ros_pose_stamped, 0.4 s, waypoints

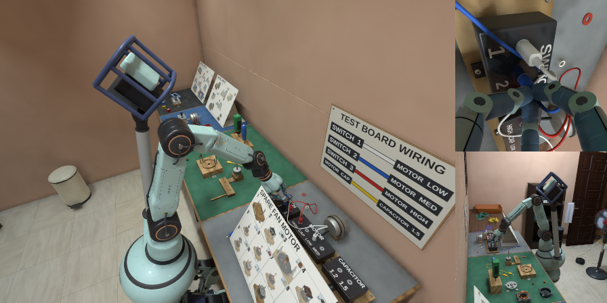R 482 -7 89, 47 -22 -86, 77 -38 51, 1, tips 0 -6 144, 9 3 146, -9 4 145. Base. Camera 101 -639 899, 18 78 -59, 95 -29 -9
pose: {position: {x: 0.4816, y: -0.0070, z: 0.0886}, orientation: {x: 0.817, y: 0.512, z: 0.144, w: 0.225}}
gripper: {position: 0.0006}
thumb: {thumb_x: 0.0000, thumb_y: -0.0062, thumb_z: 0.1444}
index: {index_x: 0.0088, index_y: 0.0034, index_z: 0.1459}
middle: {middle_x: -0.0085, middle_y: 0.0035, middle_z: 0.1452}
base: {forward: 0.0000, left: 0.0000, turn_left: 0.000}

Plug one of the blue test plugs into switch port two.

pose: {position: {x: 0.4820, y: -0.0074, z: 0.0888}, orientation: {x: 0.817, y: 0.512, z: 0.144, w: 0.225}}
gripper: {position: 0.0099}
thumb: {thumb_x: 0.0000, thumb_y: -0.0156, thumb_z: 0.1458}
index: {index_x: 0.0128, index_y: 0.0073, index_z: 0.1455}
middle: {middle_x: -0.0128, middle_y: 0.0074, middle_z: 0.1452}
base: {forward: -0.0007, left: 0.0001, turn_left: 0.000}
